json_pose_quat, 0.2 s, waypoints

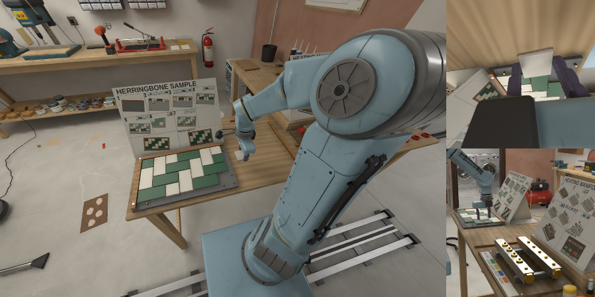R 405 -15 79, 6 -1 -100, -100 0 -6, 48. Base. Head -15 47. Camera 17 164 534, 66 -17 -73, -25 -97 0
{"arm": {"position": [0.405, -0.015, 0.079], "rotation": [0.017, -0.707, 0.706, -0.025], "gripper": 0.048}, "base": [0.000, 0.000, 0.000], "head": [-0.254, 0.824]}

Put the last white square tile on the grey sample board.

{"arm": {"position": [0.371, 0.034, 0.076], "rotation": [0.022, -0.707, 0.706, -0.027], "gripper": 0.038}}
